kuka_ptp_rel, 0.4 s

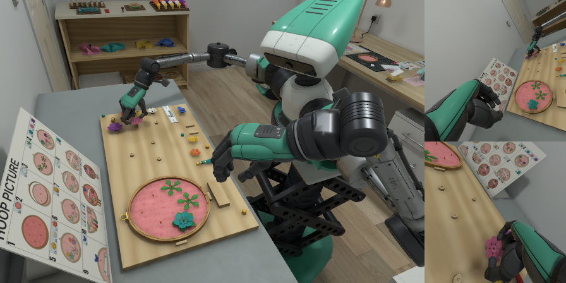R joints 96 58 -78 89 91 -58 -10, 632 -238 862, 1 0 -100, 78 62 1, 24, tips 17 20 106, 16 74 107, 7 44 67, -10 41 60, -21 40 55. L joints 89 88 -26 99 117 -88 -15, 440 382 1156, 20 -16 -97, -77 59 -26, 12, tips 15 -33 125, 21 -60 125, 4 -60 126, -12 -61 122, -28 -63 109. Torso joints 148. Base. Camera 583 724 1504, -21 -76 -61, -97 22 6

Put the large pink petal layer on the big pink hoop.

R: PTP_REL {A1 1.61, A2 -3.74, A3 0.10, A4 8.89, A5 -7.40, A6 -2.02, A7 14.79}
R: GRIP(9.5)
L: PTP_REL {A1 0.02, A2 -0.16, A3 0.00, A4 0.00, A5 -0.15, A6 -0.04, A7 0.08}
L: GRIP(12.1)
